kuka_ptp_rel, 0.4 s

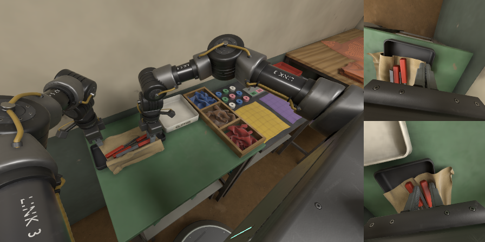R joints 94 -3 -115 70 -61 13 80, 572 4 27, 1 11 -99, -100 9 0, 25. L joints 95 9 -121 54 -68 21 44, 659 191 46, 0 0 -100, 100 -8 0, 2. Torso joints 753. Base. Camera 161 175 615, 52 -43 -74, -60 -80 5

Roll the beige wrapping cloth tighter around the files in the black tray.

R: PTP_REL {A1 1.44, A2 -1.21, A3 0.05, A4 -0.66, A5 -2.20, A6 1.30, A7 0.38}
R: GRIP(19.0)
L: GRIP(3.4)
